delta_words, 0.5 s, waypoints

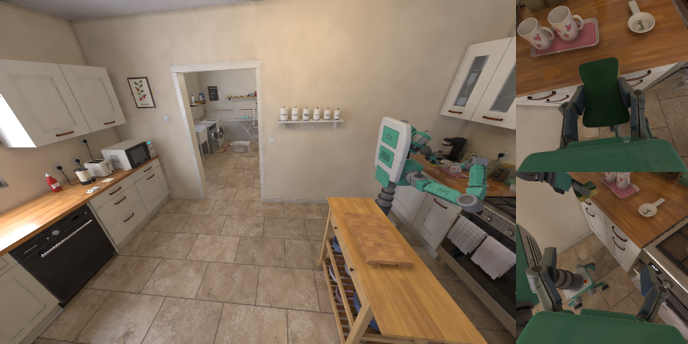R 1668 713 1283, 44 61 66, 64 31 -70, 116. L 1847 834 1652, 72 69 -9, -13 0 -99, 46. Base. Camera 1008, -2 46 89, 100 4 0

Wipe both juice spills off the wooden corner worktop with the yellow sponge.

R left 1 tipaway 0 L left 1 tipaway 0 close 1 B577502501
